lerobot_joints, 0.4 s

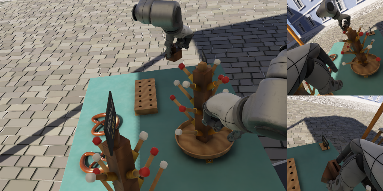R joints 105 53 -115 93 -69 101 29, 526 -280 303, 16 -30 -94, -89 -46 0, 25, tips 14 20 134, 16 74 136, 7 49 68, -11 46 60. L joints 65 76 -58 111 129 -50 -37, 579 207 322, -8 -28 -96, -27 93 -25, 12, tips 15 -31 134, 16 -71 136, 7 -47 80, -11 -44 71. Torso joints 724. Base. Camera 835 669 772, -15 -83 -54, -96 25 -13
{"right_j1.pos": 105.1, "right_j2.pos": 52.7, "right_j3.pos": -114.7, "right_j4.pos": 93.3, "right_j5.pos": -68.9, "right_j6.pos": 101.3, "right_j7.pos": 28.6, "right_grip.pos": 25, "right_thumb_x.pos": 13.5, "right_thumb_y.pos": 19.7, "right_thumb_z.pos": 134.1, "right_index_x.pos": 16.3, "right_index_y.pos": 73.9, "right_index_z.pos": 135.5, "right_middle_x.pos": 6.9, "right_middle_y.pos": 48.9, "right_middle_z.pos": 68.0, "right_ring_x.pos": -10.9, "right_ring_y.pos": 46.4, "right_ring_z.pos": 60.0, "left_j1.pos": 64.5, "left_j2.pos": 76.5, "left_j3.pos": -57.9, "left_j4.pos": 111.0, "left_j5.pos": 128.6, "left_j6.pos": -49.6, "left_j7.pos": -36.8, "left_grip.pos": 11, "left_thumb_x.pos": 15.3, "left_thumb_y.pos": -30.8, "left_thumb_z.pos": 134.2, "left_index_x.pos": 16.3, "left_index_y.pos": -70.7, "left_index_z.pos": 135.8, "left_middle_x.pos": 7.2, "left_middle_y.pos": -46.9, "left_middle_z.pos": 79.7, "left_ring_x.pos": -10.9, "left_ring_y.pos": -43.8, "left_ring_z.pos": 70.9, "t1.pos": 723.8, "forward.pos": 0.0, "left.pos": 0.0, "turn_left.pos": 0.0}

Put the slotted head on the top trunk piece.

{"right_j1.pos": 112.3, "right_j2.pos": 43.4, "right_j3.pos": -114.2, "right_j4.pos": 92.0, "right_j5.pos": -58.7, "right_j6.pos": 102.9, "right_j7.pos": 33.1, "right_grip.pos": 10, "right_thumb_x.pos": 15.5, "right_thumb_y.pos": 41.7, "right_thumb_z.pos": 129.6, "right_index_x.pos": 19.4, "right_index_y.pos": 53.0, "right_index_z.pos": 129.5, "right_middle_x.pos": 6.9, "right_middle_y.pos": 48.3, "right_middle_z.pos": 68.1, "right_ring_x.pos": -10.9, "right_ring_y.pos": 46.3, "right_ring_z.pos": 60.3, "left_j1.pos": 64.4, "left_j2.pos": 76.5, "left_j3.pos": -57.9, "left_j4.pos": 111.1, "left_j5.pos": 128.6, "left_j6.pos": -49.5, "left_j7.pos": -36.9, "left_grip.pos": 12, "left_thumb_x.pos": 15.1, "left_thumb_y.pos": -31.1, "left_thumb_z.pos": 134.2, "left_index_x.pos": 16.2, "left_index_y.pos": -70.4, "left_index_z.pos": 135.8, "left_middle_x.pos": 7.1, "left_middle_y.pos": -47.0, "left_middle_z.pos": 79.9, "left_ring_x.pos": -10.9, "left_ring_y.pos": -43.6, "left_ring_z.pos": 70.7, "t1.pos": 724.7, "forward.pos": 0.1, "left.pos": 0.1, "turn_left.pos": 0.0}
